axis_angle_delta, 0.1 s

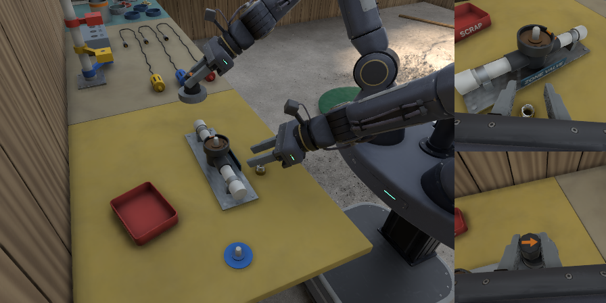R 571 -327 166, 79 -14 -60, -18 -98 0, 27. L 485 -103 52, 68 -48 -56, -58 -81 0, 40. Base. Camera 746 397 544, -27 -71 -65, -93 37 -2

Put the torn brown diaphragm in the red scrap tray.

right position: 0.0 0.0 0.0; gripper: 1.8
left position: 3.3 -2.6 3.6; rotation: 0.11 0.19 -0.98 0.5; gripper: 3.0
base: 0.0 0.0 0.0
